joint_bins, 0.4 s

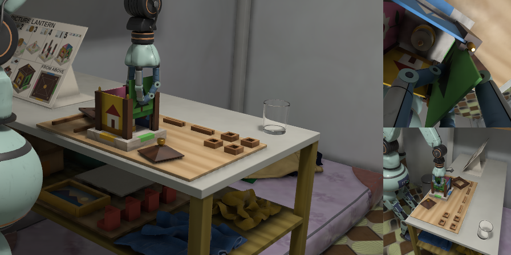R joints 5 21 116 -2 36 87, 411 -42 915, -2 -3 -100, 0 -100 3, 0, tips 0 -9 145, 5 4 145, -5 3 146. Torso joints 274. Base. Camera -636 -1018 1298, 76 58 -30, 62 -78 4

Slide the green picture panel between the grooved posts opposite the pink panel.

128 146 130 127 108 130 78 128 128 128 128 128 128 128 128 128 128 128 128 128
